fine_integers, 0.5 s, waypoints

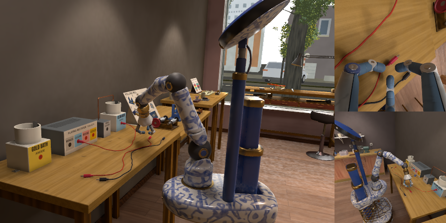R 345 -365 910, -9 -51 -85, -93 -26 26, 24, tips 0 -20 133, 17 10 133, -17 10 132. Base. Camera 207 1230 1374, 1 -98 -20, -100 -2 4
34532,-36463,90968,21446,-15164,3098,2383,0,-2012,13256,1718,999,13270,-1710,989,13233,0,0,0

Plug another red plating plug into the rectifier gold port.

33813,-35520,90230,21052,-15800,2753,2429,0,-2047,13245,1653,921,13218,-1753,968,13244,42,-30,9
